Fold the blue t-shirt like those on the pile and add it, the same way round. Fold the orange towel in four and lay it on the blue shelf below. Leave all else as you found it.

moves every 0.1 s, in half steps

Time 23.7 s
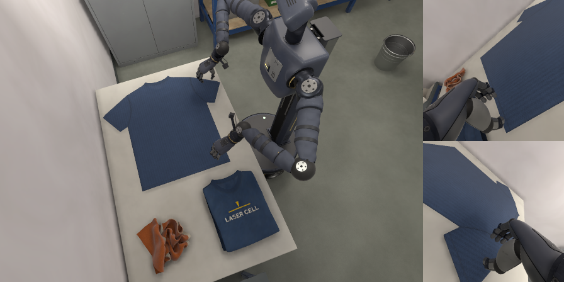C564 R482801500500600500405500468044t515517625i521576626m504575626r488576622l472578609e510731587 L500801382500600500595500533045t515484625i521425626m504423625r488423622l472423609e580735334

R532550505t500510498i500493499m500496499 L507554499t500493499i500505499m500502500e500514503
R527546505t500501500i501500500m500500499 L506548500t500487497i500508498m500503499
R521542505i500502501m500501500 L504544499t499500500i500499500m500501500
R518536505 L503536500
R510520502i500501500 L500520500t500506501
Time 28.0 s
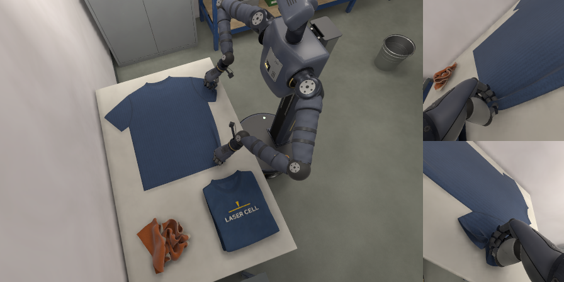C564 R489820502500600500405500468000t517548618i521559623m504562623r488563622l472565609e508739584 L501820382499600500595501533001t517454619i521440623m504437623r488436622l472435609e578743336

R496504498t500498502r500496500l500496500 L497506497t500498500m500504500r500505500l500505500
Rt500497502i500497500m500499501r500496500l500496500 L497506497t499500501i500504499m500503500r500504500l500504500
R497506500m500499501 L497506497r500503500
R497506500t499497502i500499500r500497500l500498500 L497506497t500499500i500503500l501502500
R496506498t500503499i500497499m500498500l500498500 L497506497t501492497i500507499m500503500r500502500
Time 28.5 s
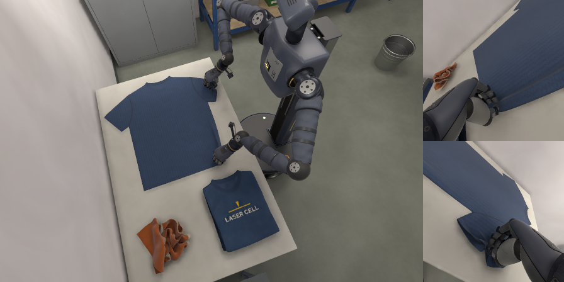C564 R488820501500600500405500468000t516544620i521556623m504559624r488558622l472560609e508739584 L500820381499600500595501533002t517458621i521442624m504440624r488442622l472440609e578743336

Rt500504499i500496499 Lt501489496i500508498m500504500
R496506498t501512495i499492498m500496499r500499500 L496508498t502479490i499513495m500507498l500501500
Rt501514494i499491497r500499500l500499500 L496508498r500502500l500502500
R497506500t503519490i499488495m501494498r500498500l500498500 L497506497t503476487i499515494m501507497l500502500
R494508500i499487495r500498500 Lt503475487i500516494m501508497l500502500
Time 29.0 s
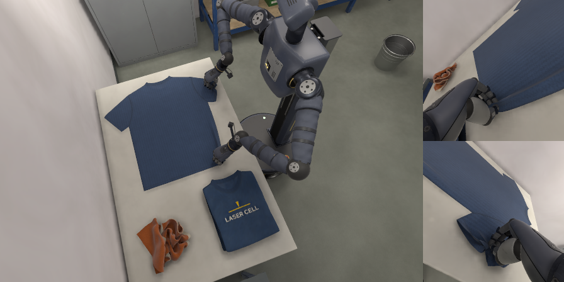C564 R487820501500600500405500468000t514549619i520555623m504554622r488556622l472557609e508740583 L499820381499600500595501532000t516457621i519442624m504442624r488444622l473442609e577743336

Rt505520489i499486494m500495498r500498500l501498500 L496508496t503474486i500517493r500501500
R496506501i500485494 Li500518493m500508497r500502500l500501500
R496506501t505521489m500495499r500498500l500498500 L497508497t503473486m500509497l500501500
R497508500i500484493m501494498 Lt504473486l500501500
R499508499i498484493r500498500l500498500 Li501519492m501509496r500501500l500502500
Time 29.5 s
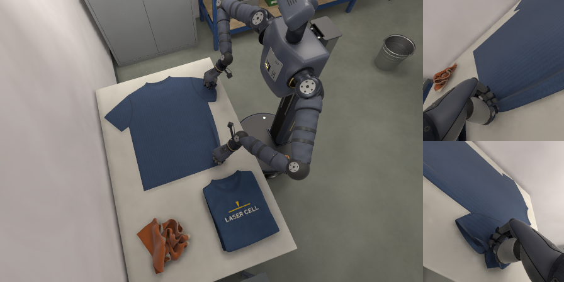C564 R487820501499600500405499468000t514551619i522554624m504553623r488553622l472555609e508739583 L499820381499600500595501533000t516457622i519442625m503443625r488446622l473444609e577743336

Rt505520489m500494498 L500508497t504472485i501520492m501509496r500502500l500502500
hold
Ri499483493r500499500 Lm501510496l500501500
Rt506521488i500482493m501494497l500499500 Lt503473485i492515493m501510496r500501500l500501500
Rr500499500 L500506500i491514494l500501500
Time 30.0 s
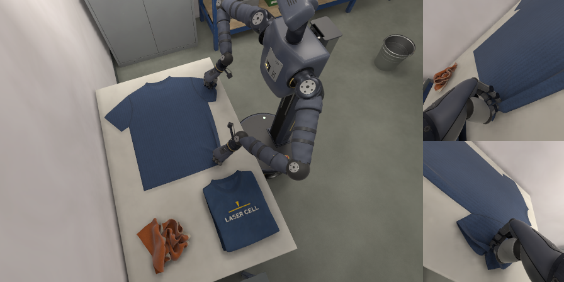C564 R487820500499600500405499468000t513550619i516556625m504552623r488551622l472553609e508740583 L499820381499600500595501533000t516454621i527446624m504443625r488448622l472446609e577743336

Rm501494497l500499500
Rt506523487r500499500 Li494517492m500511495l500501500
Ri503480491 Lt506473485i497519491r500501500
R499508501m501493497 Li499520491m501512495
Rr500499500l500499500
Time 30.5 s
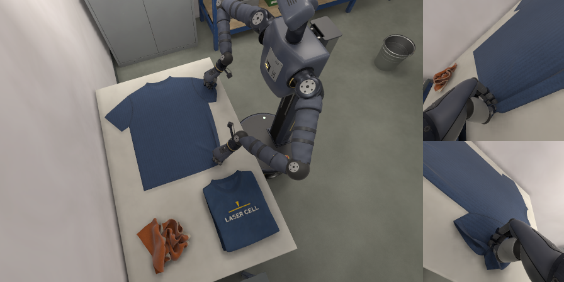C564 R487820501499600500405499468000t514551619i522554625m504553624r488550622l472552609e508739583 L499820381499600500595501533000t510454621i517443625m502442626r488449622l472447609e577743336

hold
Rt505522487
Lt509473485
hold
R500504500 L500506497
R500490500502500496500 L500500497502502496500
R497474497 L499494499
R494464497500500497500m500492496 L499488499500500497500
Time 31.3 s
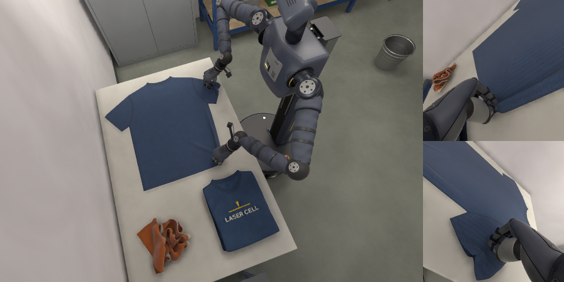C564 R486817501501600501405501468000t515552620i522554625m505553624r488550622l472552609e508738584 L498819381501600500595499532000t510454621i518443625m503442626r488449622l472447609e577742336

R492462497500500497500 L499484499500500497500
R489466497 L496484498
R492480497r500501500l500501500 L496492498501500499500
hold
R500500500
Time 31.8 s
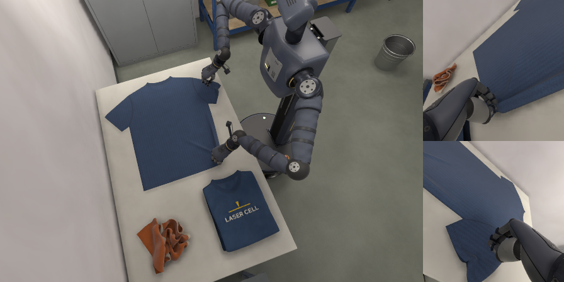C564 R484811500502600501405502468000t515552619i522554625m504552624r488550622l472552609e508735585 L498816381503600501595497532000t510454621i518443625m503442626r488449622l472447609e577741336

Rt504519489i497483492m501493497
Rt503511493i498488495m500496498
Rt503508494i501489496m500497498r500501500l500501500
Rt502500499i504493498m499500500r500503500l500503500 L500500500
R501500501t500485503i501504501m500507502r500508500l500509500
